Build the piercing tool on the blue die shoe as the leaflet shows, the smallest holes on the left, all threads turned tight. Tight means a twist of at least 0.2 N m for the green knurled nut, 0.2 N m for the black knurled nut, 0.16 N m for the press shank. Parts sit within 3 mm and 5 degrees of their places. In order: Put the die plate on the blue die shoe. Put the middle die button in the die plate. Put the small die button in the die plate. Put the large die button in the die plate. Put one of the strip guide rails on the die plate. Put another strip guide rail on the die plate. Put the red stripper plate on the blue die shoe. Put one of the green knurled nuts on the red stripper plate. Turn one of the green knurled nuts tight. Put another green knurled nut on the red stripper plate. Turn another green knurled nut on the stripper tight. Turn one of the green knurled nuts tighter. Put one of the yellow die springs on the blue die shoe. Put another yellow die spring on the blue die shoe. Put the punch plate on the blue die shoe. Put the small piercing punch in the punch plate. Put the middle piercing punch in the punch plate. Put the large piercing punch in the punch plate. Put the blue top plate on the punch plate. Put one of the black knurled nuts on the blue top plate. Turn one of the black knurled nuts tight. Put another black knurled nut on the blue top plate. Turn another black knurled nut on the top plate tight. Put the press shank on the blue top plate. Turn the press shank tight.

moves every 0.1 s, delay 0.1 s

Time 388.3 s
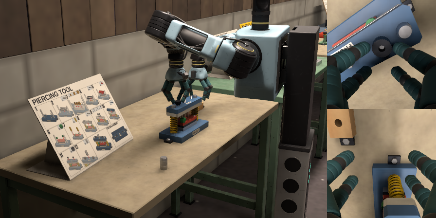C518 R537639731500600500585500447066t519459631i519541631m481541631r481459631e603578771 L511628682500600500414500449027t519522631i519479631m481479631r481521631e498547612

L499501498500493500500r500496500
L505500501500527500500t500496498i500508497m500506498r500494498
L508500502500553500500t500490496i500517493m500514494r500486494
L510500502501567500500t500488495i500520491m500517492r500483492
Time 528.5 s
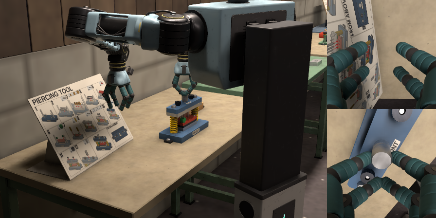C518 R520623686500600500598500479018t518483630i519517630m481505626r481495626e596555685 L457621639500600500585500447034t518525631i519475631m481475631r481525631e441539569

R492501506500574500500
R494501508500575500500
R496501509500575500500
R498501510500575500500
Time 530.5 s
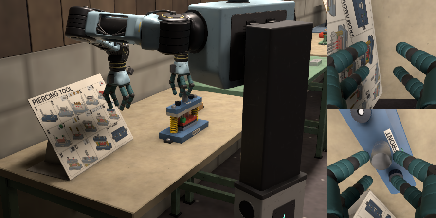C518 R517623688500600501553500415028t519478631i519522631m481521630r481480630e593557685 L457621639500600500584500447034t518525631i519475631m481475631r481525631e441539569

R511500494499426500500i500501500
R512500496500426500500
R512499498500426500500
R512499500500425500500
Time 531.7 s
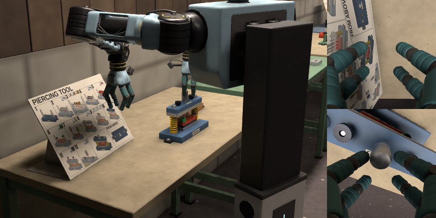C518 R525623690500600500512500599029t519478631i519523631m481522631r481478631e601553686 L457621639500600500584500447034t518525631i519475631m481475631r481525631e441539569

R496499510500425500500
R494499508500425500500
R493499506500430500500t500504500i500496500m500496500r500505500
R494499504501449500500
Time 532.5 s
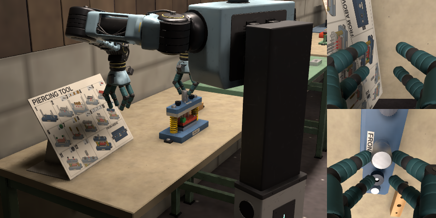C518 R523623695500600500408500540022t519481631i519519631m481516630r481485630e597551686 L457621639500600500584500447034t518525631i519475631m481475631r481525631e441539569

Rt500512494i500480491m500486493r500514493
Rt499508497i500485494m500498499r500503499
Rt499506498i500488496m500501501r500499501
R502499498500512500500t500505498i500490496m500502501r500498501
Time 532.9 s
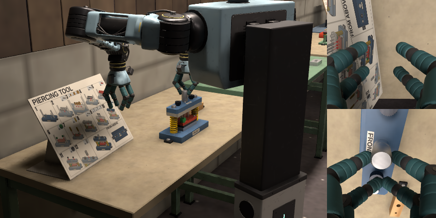C518 R523623695500600500408500539020t519482630i519518631m481507627r481495626e597551686 L457621639500600500585500447034t518525631i519475631m481475631r481525631e441539569

R505499496500534500500i500491497
R508499493500554501500m500501500r500498500
R508499491500567501500t500507498i500490497m500499500r500501500
R507499489500572500500t500508498i500488496m500497499r500503499
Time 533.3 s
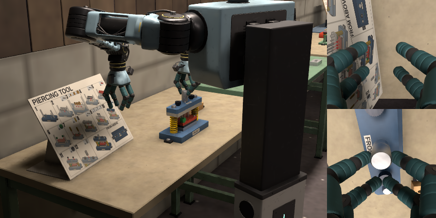C518 R524623694500600500423500564021t519481630i519518631m481509628r481493627e598552686 L457621639500600500584500447034t518525631i519475631m481475631r481525631e441539569

R505499488500574500500t500509497i500486495m500496498r500504498e503500500
R503499488500574500500t500511497i500485494m500495498r500505498
R500499488500574500500t500510497i500486495m500497499r500503499
R498499488500575500500t500509498
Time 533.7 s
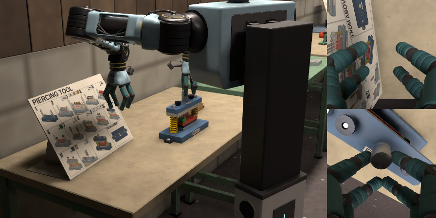C518 R525623690500600500502500600020t519482630i519518631m481507627r481494627e600552686 L457621639500600500585500447034t518525631i519475631m481475631r481525631e441539569

R496499489500575500500t500508498i500488496m500499500r500501500
R494499490500575501500t500507498i500489496m500500501r500500501
R492499492500574501500t500506498i500491497m500501501r500498501
R491499494500574500500t500505499i500493498m500503501r500497501
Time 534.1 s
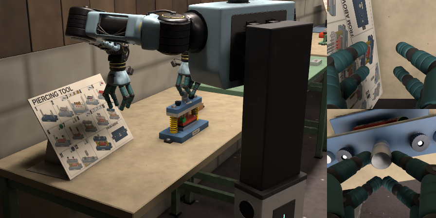C518 R524623687500600500568500573020t518482631i519518631m481508628r481494627e599554686 L457621639500600500585500447034t518525631i519475631m481475631r481525631e441539569

R490499496500574500500t500504499i500494498m500504501r500496501
R490500498500575500500i500495498m500504501r500496501e487503499
R489500500500575500500t501503499i499496499m500504501
R490499503500575500500t501504499i499495499m500502501
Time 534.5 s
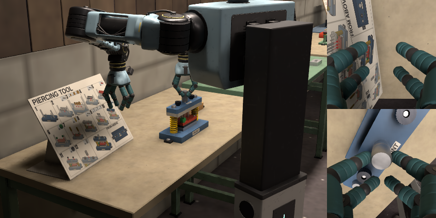C518 R520623686500600500599500490021t518481631i519519631m481512629r481490629e597556685 L457621639500600500585500447034t518525631i519475631m481475631r481525631e441539569

R491499505500574500500t500505499i499493498m500499500r500501500
R493499507501574500500t500506498i499491497m500497499r500503499
R494500508501574500500i499491497
R496500509501575500500t500505499i499492498m500499500r500501500
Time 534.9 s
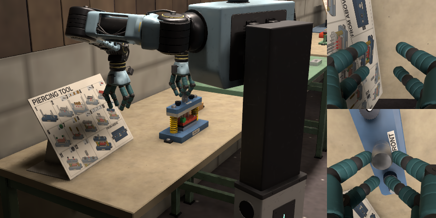C518 R517623688500600500560500420021t518482631i519519631m481511629r481490629e593557685 L457621639500600500584500447034t518525631i519475631m481475631r481525631e441539569

R499499510500575500500t500504499i499493498m500501500r500499501
R501499510500575500500t500503499i499494498r500498501
R503500510500574500500i499495499m500503501r500497501
R504500508500562500500t500501499i499497499m500501500r500499500e500501500
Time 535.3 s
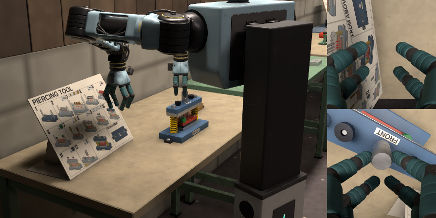C518 R516623691500600500481500402021t518482631i519519631m481512629r481490629e592559684 L457621639500600500584500447034t518525631i519475631m481475631r481525631e441539569

R503499505500539500500t500501500i500499500m500499500r500501500
R501499500500507500500t500498500i500502500m500501500r500499500
R499499495500473500500t500496500i500504500m500503500r500497500
R498499491500448500500i500504500m500504500
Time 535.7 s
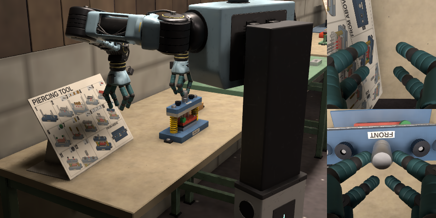C518 R517623693500600500444500417023t518481631i519520631m481512629r481489629e593559684 L457621639500600500584500447034t518525631i519475631m481475631r481525631e441539569

R498499489500433500500t500498500i500502500m500505500r500494500
R500499488500428500500i500499500m500506501r500493501
R503500487500426500500m500505501r500493501
R505500488500426500500m500504501r500495501
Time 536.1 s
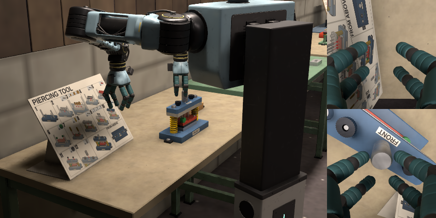C518 R516623690501600500514500401029t518477631i519523631m481519630r481483630e592558684 L457621639500600500585500447034t518525631i519475631m481475631r481525631e441539569

R507499489500426501500m500503501r500496501
R509499491500426501500
R510500493500426500500i500501500
R511500495500426500500e507492502
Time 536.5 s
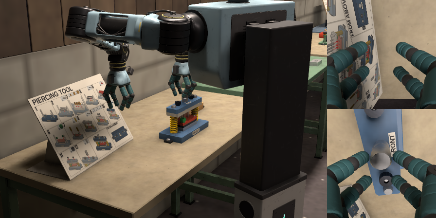C518 R518623687500600500576500435028t518477631i519522631m481522631r481478631e594557685 L457621639500600500584500447034t518525631i519475631m481475631r481525631e441539569

R512499498500426500500
R512499499500425500500
R512499502500426500500
R511499504500426500500
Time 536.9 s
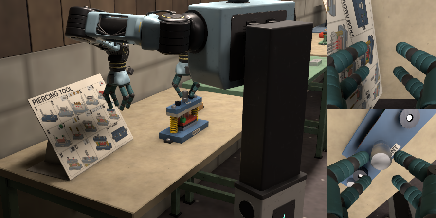C518 R522623686500600500598500522029t518477631i519523631m481522631r481478631e597555685 L457621639500600500584500447034t518525631i519475631m481475631r481525631e441539569

R510499506500426500500
R508500508500426500500
R506500509500425500500
R504500510500425500500
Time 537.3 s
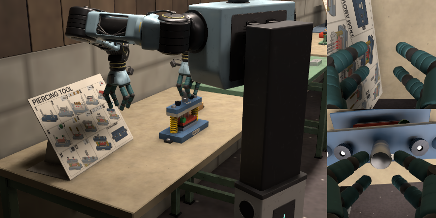C518 R525623688500600500559500581029t518477631i519523631m481522631r481478631e600553686 L457621639500600500584500447034t518525631i519475631m481475631r481525631e441539569

R502499510500426500500
R500499510500426500500e494494501
R497499510500426500500
R495499509500425500500
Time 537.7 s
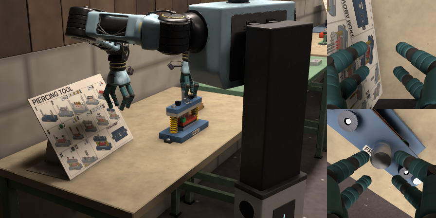C518 R525623692500600500471500596029t518477631i519523631m481522631r481478631e600553686 L457621639500600500584500447034t518525631i519475631m481475631r481525631e441539569

R493499507500425500500
R493499505500438500500t500504500i500495500m500496500r500504500
R496499503501460500500
Rt500504500m500496500r500504500
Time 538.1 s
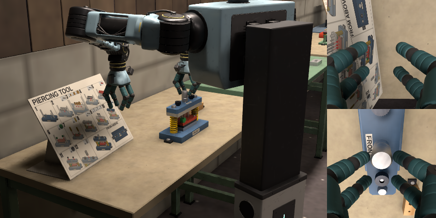C518 R523623694500600499413501549025t518479631i519521631m481520631r481479631e598551686 L457621639500600500584500447034t518525631i519475631m481475631r481525631e441539569

Rt500505499i500490497m500491498r500509498
Rt500512496i500480492m500482493r500518493
Rt500515493i500475488m500479490r500521490
Rt500511496i500480492m500489495r500511495
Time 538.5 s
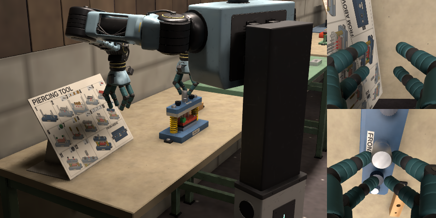C518 R523623695500600500408500539020t518482631i519518631m481507627r481492627e597551686 L457621639500600500584500447034t518525631i519475631m481475631r481525631e441539569

Ri500483494m500496499r500504499
R501499498500504500500t500508498i500486496m500500501r500500501
R504499497500523500500t500507498i500487496m500501501r500499501
R506499495500545500500t500506499i500489497m500502501r500498501
R508500492500562501500t500505499i500491497m500503501r500497501
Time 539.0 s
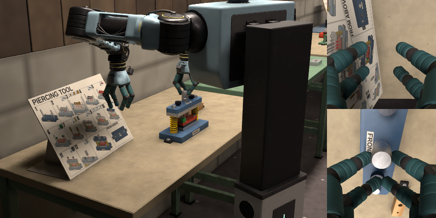C518 R523623694500600500411500545020t518482631i519518631m481507628r481493628e597551686 L457621639500600500584500447034t518525631i519475631m481475631r481525631e441539569

R507500490500570501500t500504499i500493498m500505502r500495502
R506500489500573500500t500503499i500494498m500505502r500495502
R504500488499574500500i500495499m500505502r500495502e501500500
R501500488500574500500i500496499e499500500
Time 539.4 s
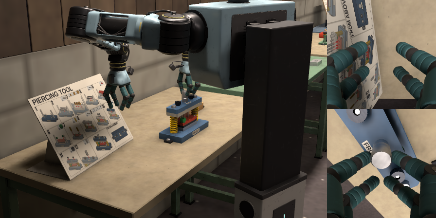C518 R525623692500600500462500593021t518481631i519519631m481511629r481489629e600552686 L457621639500600500584500447034t518525631i519475631m481475631r481525631e441539569

R499500488500574500500
R497500488500574500500i500495499
R495500489500575500500i500494498m500499499r500501499
R493500491500575500500t501504499
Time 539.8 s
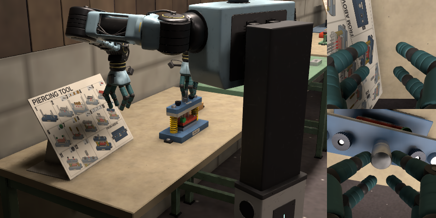C518 R525624688500600500542500591021t518481631i519519632m481514630r481486630e600553686 L457621639500600500584500447034t518525631i519475631m481475631r481525631e441539569

R491500493500575500500
R490500495500574500500t500505499i500493498m500498500r500502500
R490499497500574500500t500506498i500492497m500498499r500502499
R490500499500574500500i500491497m500497499r500503499
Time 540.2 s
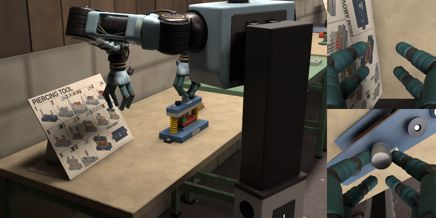C518 R522624686500600500595500530021t518481631i519518631m481513630r481487630e598555685 L457621639500600500584500447034t518525631i519475631m481475631r481525631e441539569

R490500501500575500500t500505499i500492498m500499500r500501500
R490499504501575500500i500493498e488502499
R492499506501575500500m500501500r500499500
R493500508501574500500t501504499i500494498m500502500r500498500
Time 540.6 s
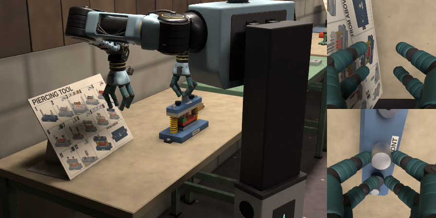C518 R519624686500600500587500450021t518481631i519518631m481511629r481489629e594557685 L457621639500600500584500447034t518525631i519475631m481475631r481525631e441539569

R495500509500574500500i500495499m500503501r500497501
R497500510500574500500t500503499i500496499m500503501r500497501
R500500510500575500500
R502500510500574500500
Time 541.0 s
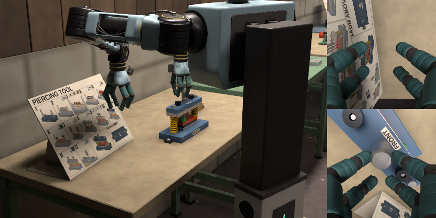C518 R516624689501600500523500403021t519481631i519519632m481513630r481486630e592558685 L457621639500600500585500447034t518525631i519475631m481475631r481525631e441539569

R504499510501571500500t500502499i500496499
R504499506501551500500t500501500i500499500
R503499503500525500500t500499500i500501500
R500500498500489501500t500497500i500503500m500503500r500497500
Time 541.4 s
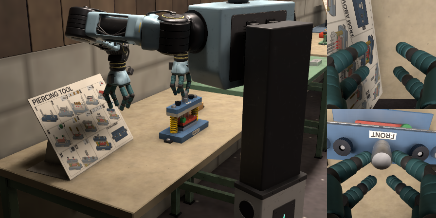C518 R517624693501600500449500414022t518481631i519519632m481514630r481485630e592559684 L457621639500600500584500447034t518525631i519475631m481475631r481525631e441539569

R498500493500459500500t500496500i500504500m500504500r500496500
R498500490500439500500t500497500
R499499488500430500500i500501500m500504501r500496501e497493501
R501499487500427500500m500504501r500496501
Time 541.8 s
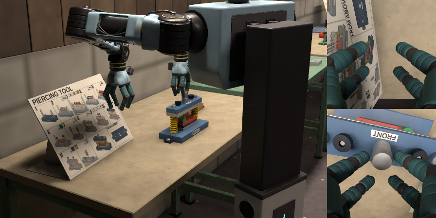C518 R517624692501600500474500403029t518477631i519523632m481517630r481482630e592559684 L457621639500600500585500447034t518525631i519475631m481475631r481525631e441539569

R504499488500426500500
R506499489500426500500i500499499m500503500
R508499490500426500500m500502500r500498500
R510499492500426500500
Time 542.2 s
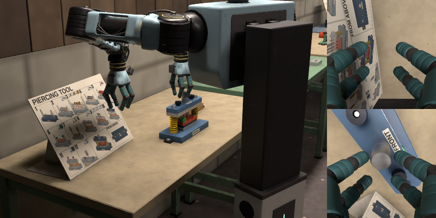C518 R517624688500600500553500415030t518477631i519523632m481521631r481479631e593557685 L457621639500600500584500447034t518525631i519475631m481475631r481525631e441539569

R511500494500426500500t501501500
R512500496500426500500
R512500498500426500500
R511499501500425500500
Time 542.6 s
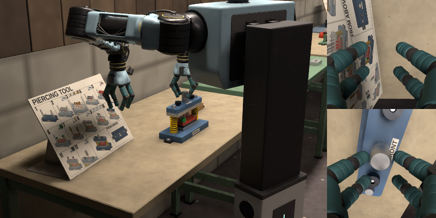C518 R520624686500600501598500481028t519478631i519522631m481522631r481477631e596556685 L457621639500600500584500447034t518525631i519475631m481475631r481525631e441539569

R511499503500425500500
R510499505500426500500e508493501
R509500507500426500500e505493501
R507499508500426500500e503493501
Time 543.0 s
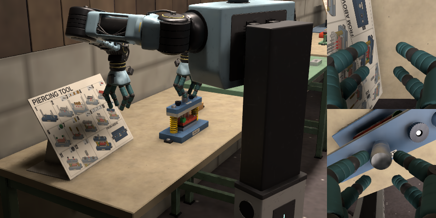C518 R524624687500600501581500559028t519478631i519522631m481522631r481477631e599554685 L457621639500600500585500447034t518525631i519475631m481475631r481525631e441539569

R505500509500426500500
R503499510500426500500
R501499511500426500500
R499499510500425500500
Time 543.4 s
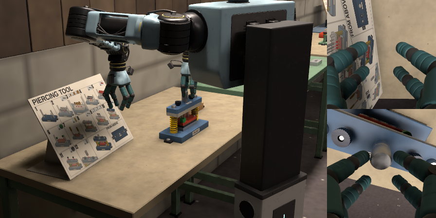C518 R525624690499600500512500599028t519478631i519522631m481522631r481477631e600552686 L457621639500600500584500447034t518525631i519475631m481475631r481525631e441539569

R496499509500425500500
R494499508500425500500
R493500507500430500500t500505500i500495500m500495500r500505500
R494500504500449500500
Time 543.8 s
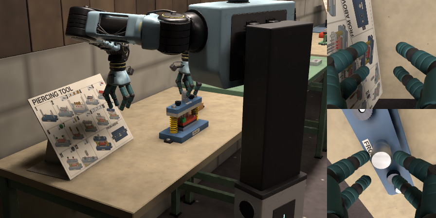C518 R524624693500600499435500576028t519478631i519522631m481522631r481477631e599552686 L457621639500600500584500447034t518525631i519475631m481475631r481525631e441539569

R497500502501471500500t500501500i500498500m500498500r500502500
R499499500t500504498i500494498m500494498r500506498
Rt500509496i500486495m500487495r500513495
Rt500512495i500483493m500484493r500516493
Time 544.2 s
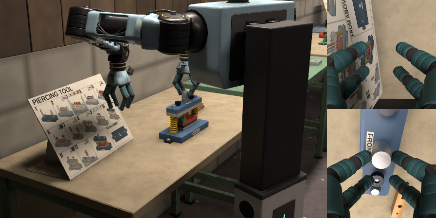C518 R523624695500600500408500540022t519481631i519519631m481518631r481482631e597552686 L457621639500600500584500447034t518525631i519475631m481475631r481525631e441539569

Rm500489495r500511495
Rt499512497i500483494m500494498r500506498
Rt499511497i500484494m500497499r500503499
Rt500510497m500498500r500502500
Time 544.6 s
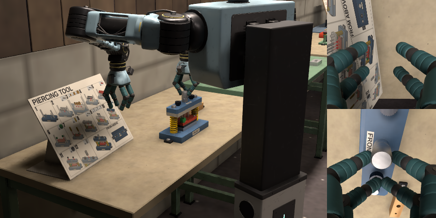C518 R523624695500600500408500539020t519482630i519518630m481506626r481493626e597552686 L457621639500600500584500447034t518525631i519475631m481475631r481525631e441539569

R501499498500504500500t500508498i500488496m500501501r500499501
R504499497500523500500t500506498i500490497m500502501r500498501
R506499495500545500500i500491497m500503501r500497501e505499500
R508499492500562500500t500505499i500493498m500504502r500496502e506499500
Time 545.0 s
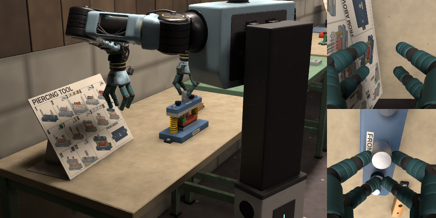C518 R523624694500600500411500545020t519482631i519519631m481508627r481492627e597552686 L457621639500600500585500447034t518525631i519475631m481475631r481525631e441539569

R507499490500570500500t500504499i500494498m500505502r500496502e506500500
R506499489500573500500e504500500
R504499488500574500500r500497501e502502500
R501499488500574500500t500504499i500495499
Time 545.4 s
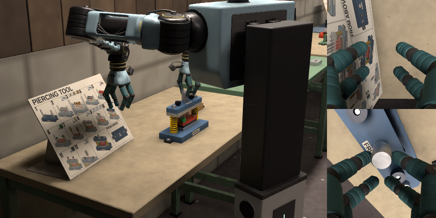C518 R525624692500600500462500593021t518482631i519519631m481512629r481488629e600552686 L457621639500600500584500447034t518525631i519475631m481475631r481525631e441539569

R499500488500574500500m500501500
R497500489500575501500i500494498
R495500490500575500500
R493500491500575500500
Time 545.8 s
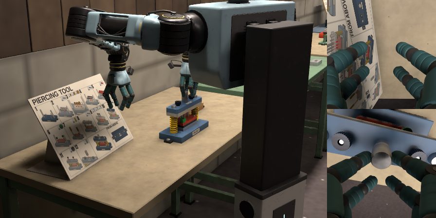C518 R525624688500600500542500591021t518482631i519519631m481513629r481487630e600553686 L457621639500600500585500447034t518525631i519475631m481475631r481525631e441539569

R491499493500574500500t500505498i499493498m500499499r500501499
R490500495500574500500i499493498
R490499497501574500500t501506498i499492498m500498500r500502499
R490499499500575500500t501507498i499490497m500496499r500504499
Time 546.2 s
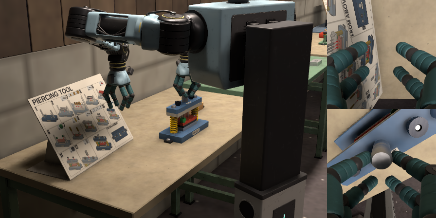C518 R522624686500600500595500531021t518482631i519519631m481513629r481487629e598555685 L457621639500600500585500447034t518525631i519475631m481475631r481525631e441539569

R490499502500575500500t501509497i499488496m500494498r500506498e488502499
R491499504500575500500i499488496m500496499r500504499
R492499506501574500500t500507498i499490497m500499500r500501500
R494499508501574500500t500506498i499491497m500502501r500498501
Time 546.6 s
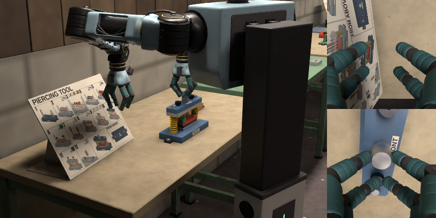C518 R518624686500600500587500450020t519482631i519518631m481508627r481492628e594556685 L457621639500600500585500447034t518525631i519475631m481475631r481525631e441539569

R496499509501574500500t500505498i499492497m500504501r500496501
R498499510500575500500t500504499i499493498m500504501r500496501
R500500510500575500500i499494498m500504501r500496501
R502499510500574500500t500505499i499492498m500501501r500499501
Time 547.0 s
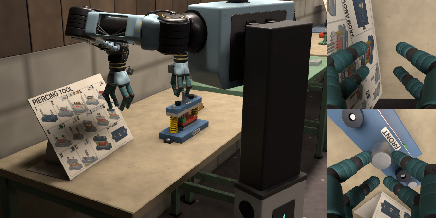C518 R516624689500600500523500403021t519482631i519519631m481511628r481489629e592558685 L457621639500600500585500447034t518525631i519475631m481475631r481525631e441539569

R504500510500570500500t500504499i499493498m500499500r500501500
R504499507500551500500t500501500i500498500
R503499503500525500500t500499500i500501500m500501500r500499500
R500499497500489500500t500497500i500503500m500503500r500497500
